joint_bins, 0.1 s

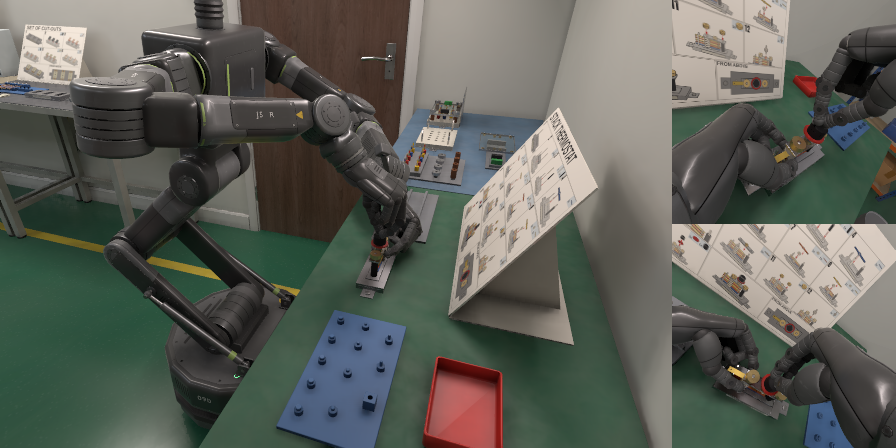R joints 105 66 -106 113 60 -58 58, 514 -298 99, 1 1 -100, 100 -2 1, 0, tips 14 43 123, 24 49 125, 6 50 124, -9 41 57, -21 41 52. L joints 67 -1 -83 60 92 -16 40, 514 -266 33, -32 -83 -47, -93 36 0, 6, tips 16 -32 124, 16 -61 125, 7 -44 66, -10 -42 58, -22 -41 53. Torso joints 253. Base. Camera 627 -962 491, -25 83 -50, 95 30 1

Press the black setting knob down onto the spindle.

128 128 128 128 128 128 128 0 128 128 128 128 128 128 128 128 128 128 128 128 128 128 128 128 128 128 128 128 128 127 0 128 127 128 128 128 128 128 128 128 128 128 128 128 128 128 128 128 128 128
